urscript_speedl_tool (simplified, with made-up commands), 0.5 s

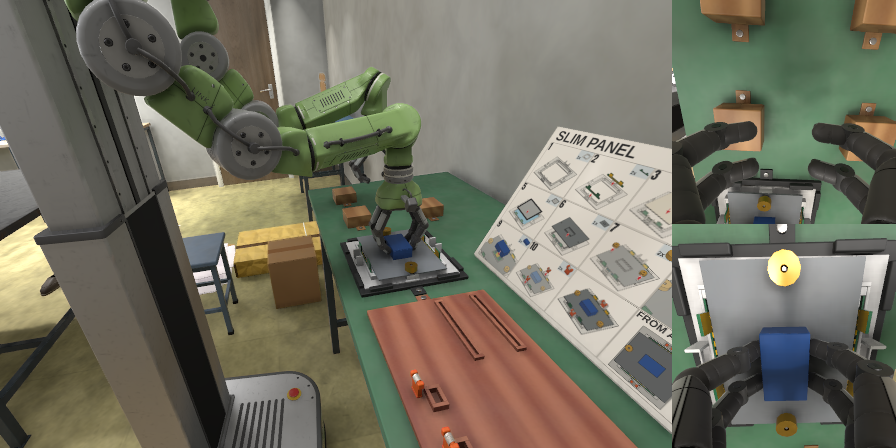R 111 374 678, -1 100 0, -98 -1 -17, 39, tips 18 -26 146, 18 29 146, -18 28 147, -18 -27 146. L 91 312 942, 0 100 0, 98 0 20, 45, tips 19 30 130, 18 -30 130, -18 -30 130, -18 30 130. Base. Camera 411, -3 42 91, 100 8 0

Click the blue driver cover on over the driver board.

right: speedl(in_tool([-0.001, 0.001, -0.028, 0.00, 0.00, 0.00]), a=5)
right: rq_move(152)
right: set_thumb([0.000, -0.016, 0.000])
right: set_index([0.000, 0.013, -0.001])
right: set_middle([0.000, 0.013, -0.001])
right: set_ring([0.000, -0.018, -0.001])
left: speedl(in_tool([0.000, 0.000, 0.000, 0.00, 0.00, 0.00]), a=5)
left: rq_move(165)
left: set_thumb([0.000, 0.000, 0.000])
left: set_index([0.000, 0.000, 0.000])
left: set_middle([0.000, 0.000, 0.000])
left: set_ring([0.000, 0.000, 0.000])
set_base([0.000, 0.000, 0.000])
